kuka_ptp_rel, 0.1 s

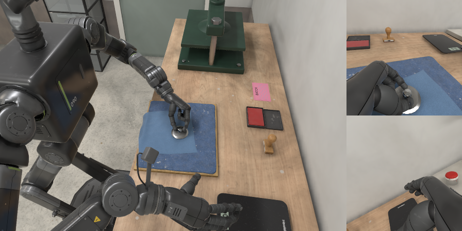R joints 27 66 -22 127 32 -53 112, 506 -261 243, 57 65 -51, 78 -62 8, 96, tips 15 -12 123, 21 106 124, 4 106 125, -13 107 122, -28 104 102. L joints 9 48 -35 128 32 -45 68, 379 92 43, 5 -67 -74, -100 0 -7, 9, tips 16 -31 124, 15 -66 126, 7 -45 63, -10 -43 56, -22 -41 51. Torso joints 352. Camera 451 -532 785, -10 67 -73, 99 14 -1

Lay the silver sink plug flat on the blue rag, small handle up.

L: PTP_REL {A1 -0.01, A2 -0.03, A3 0.00, A4 0.03, A5 -0.04, A6 -0.05, A7 0.02}
L: GRIP(15.6)
L: SET_thumb({thumb_x 0.0, thumb_y 4.0, thumb_z 0.0})
L: SET_index({index_x 0.0, index_y -2.9, index_z 0.0})
L: SET_middle({middle_x 0.0, middle_y 0.0, middle_z 2.5})
L: SET_ring({ring_x 0.1, ring_y 0.7, ring_z 1.7})
